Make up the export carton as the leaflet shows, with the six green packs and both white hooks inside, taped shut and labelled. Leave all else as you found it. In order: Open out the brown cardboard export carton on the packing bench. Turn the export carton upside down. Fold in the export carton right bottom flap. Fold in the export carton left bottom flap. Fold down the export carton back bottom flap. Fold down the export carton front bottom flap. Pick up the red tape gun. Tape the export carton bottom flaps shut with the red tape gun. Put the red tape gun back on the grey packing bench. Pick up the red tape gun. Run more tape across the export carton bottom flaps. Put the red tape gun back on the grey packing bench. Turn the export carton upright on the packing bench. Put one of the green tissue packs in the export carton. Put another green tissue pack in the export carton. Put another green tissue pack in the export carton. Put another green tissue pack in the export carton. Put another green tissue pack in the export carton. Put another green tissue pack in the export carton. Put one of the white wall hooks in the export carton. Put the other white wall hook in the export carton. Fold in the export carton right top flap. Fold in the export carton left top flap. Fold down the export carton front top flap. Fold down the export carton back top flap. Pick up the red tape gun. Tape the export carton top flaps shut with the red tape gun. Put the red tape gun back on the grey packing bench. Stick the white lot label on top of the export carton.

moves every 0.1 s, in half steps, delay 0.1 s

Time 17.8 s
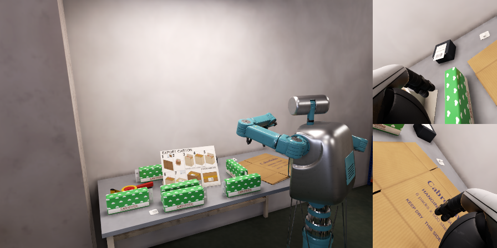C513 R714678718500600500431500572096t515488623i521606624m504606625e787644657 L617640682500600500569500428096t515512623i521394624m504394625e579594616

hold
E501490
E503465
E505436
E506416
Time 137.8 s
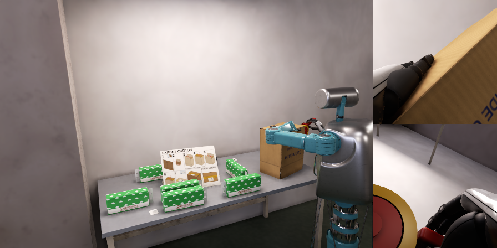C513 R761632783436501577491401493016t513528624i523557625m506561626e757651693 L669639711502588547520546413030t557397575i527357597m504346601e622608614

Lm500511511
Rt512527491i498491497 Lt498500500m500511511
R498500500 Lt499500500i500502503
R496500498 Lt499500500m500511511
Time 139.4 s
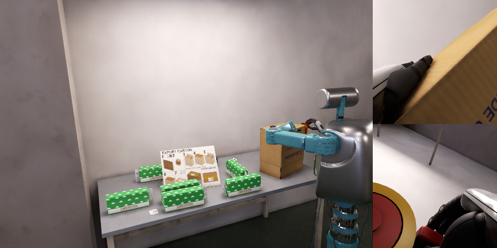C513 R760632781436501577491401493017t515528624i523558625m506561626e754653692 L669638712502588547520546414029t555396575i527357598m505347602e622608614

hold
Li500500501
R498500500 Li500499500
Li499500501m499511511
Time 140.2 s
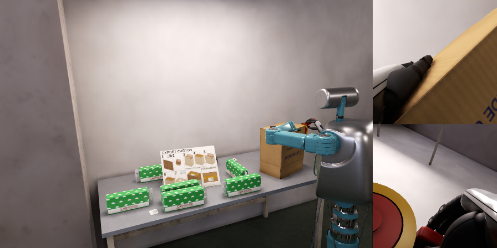C513 R759632781436501577491401493017t515528624i523558625m506561626e754653692 L669638711502588547520546414030t555396574i526356597m505346602e622608614

R496500500 Lt502501500i500501500m498513512
Li500501500m499513513
Lm498512512
Lt501500501m498511511
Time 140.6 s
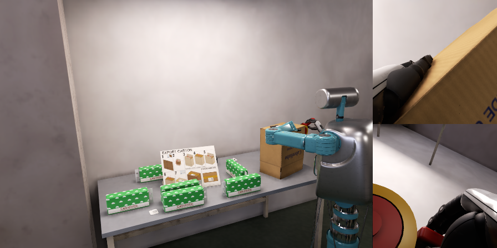C513 R759632781436501577491401493016t514528624i523558625m506561625e753653692 L669638712502588548520546414029t555396574i527357597m505347603e622609614

Lm498513512
Lt501501501
Lt501501500m500512511
Lt501500500m500510509
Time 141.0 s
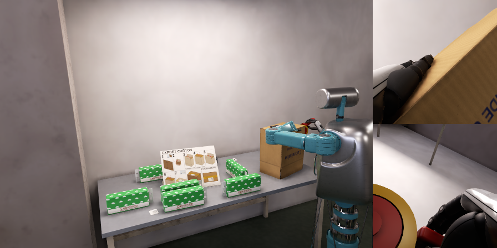C513 R759632781436501577491401493016t514528624i523558625m506561625e753653692 L669638712501588548520547414029t556396575i527357596m503347602e622608614

R496500500 Lm500510510
Lt500500501
hold
hold
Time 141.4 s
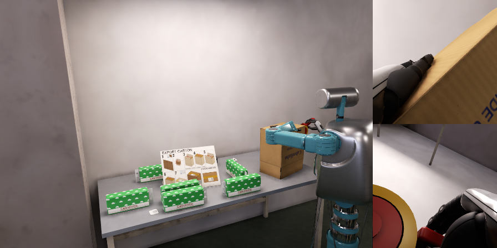C513 R759632781436501577491401493016t514528624i523558625m507561625e753653691 L669638711502588547520546413030t557397574i527357596m503346601e622608614

hold
hold
R498490500t511530489m499486493 Lm501511511
R498476500i498490496
R498466502m499485493 Lm501512511
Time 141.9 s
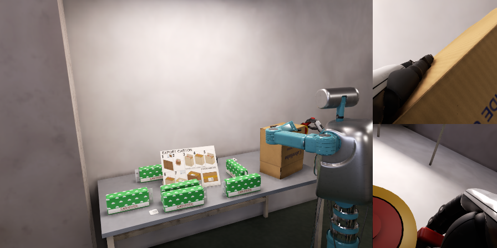C513 R759631781436501577491401493016t514528624i523558625m507561625e753653692 L669638711501588547520546413030t557396574i527357596m504346601e622608614

R498462502 Lt499500501
R498462500 Lt498500501
R498462500
R498470500
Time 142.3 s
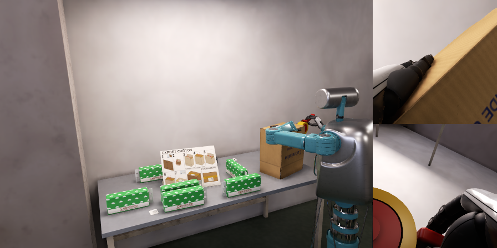C513 R759623781436501577491401493016t514528624i523557625m508561625e752652693 L669638712501588547520546414030t556396575i527357596m504347602e622608614

Rt512531488i499491496m498485492 Lt498500500
R498496502
Lt499499500m500512512
Lt499499500
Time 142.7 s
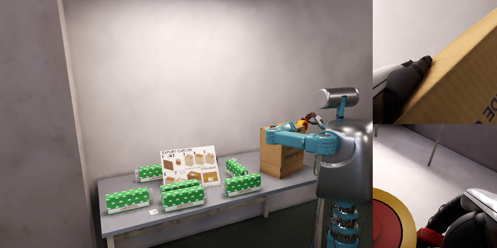C513 R758620781436501577491401493016t514528624i523557624m508561625e751651693 L669638712501588547520546414029t554396574i527357596m505347602e622608614

R498500500 Lt498499500
Lt499500500m501512512
R496500500t513531488i498491497m497484492
Lt501501501
Lt500500501
